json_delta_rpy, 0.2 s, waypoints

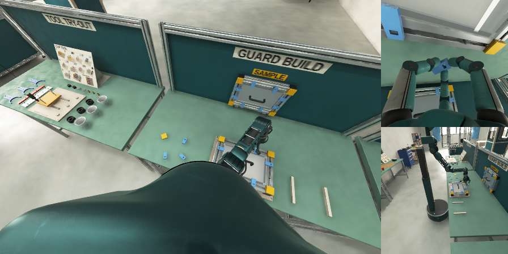R 546 -252 100, 32 22 -92, 32 89 33, 21, tips 0 -19 152, 15 9 151, -17 10 151. Base. Camera 97 15 842, 52 12 -85, 22 -97 0

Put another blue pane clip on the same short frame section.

{"arm": {"position": {"x": -9.9, "y": -19.6, "z": 1.7}, "rotation": {"roll": 6.1, "pitch": -0.2, "yaw": -22.5}, "grip": 0.04, "thumb": {"thumb_x": 0.0, "thumb_y": 9.7, "thumb_z": -4.8}, "index": {"index_x": -7.4, "index_y": -6.2, "index_z": -4.2}, "middle": {"middle_x": 9.4, "middle_y": -9.5, "middle_z": -5.5}}}
